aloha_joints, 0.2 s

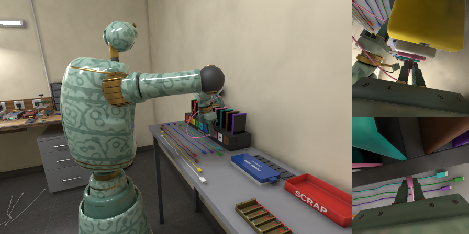R joints 109 31 -111 106 -124 81 -125, 523 -127 52, 21 0 -98, 0 -100 0, 15. L joints 88 15 -68 63 -85 70 -74, 618 -65 190, 0 -85 -52, 100 0 0, 11. Torso joints 247. Base. Camera 35 -956 406, 33 91 -26, 93 -35 -4
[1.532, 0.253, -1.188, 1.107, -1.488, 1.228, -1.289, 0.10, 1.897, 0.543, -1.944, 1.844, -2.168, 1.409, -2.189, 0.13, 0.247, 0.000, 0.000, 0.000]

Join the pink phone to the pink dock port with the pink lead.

[1.528, 0.243, -1.205, 1.089, -1.501, 1.227, -1.297, 0.00, 1.891, 0.532, -1.944, 1.801, -2.171, 1.393, -2.207, 0.00, 0.246, 0.000, 0.000, 0.000]
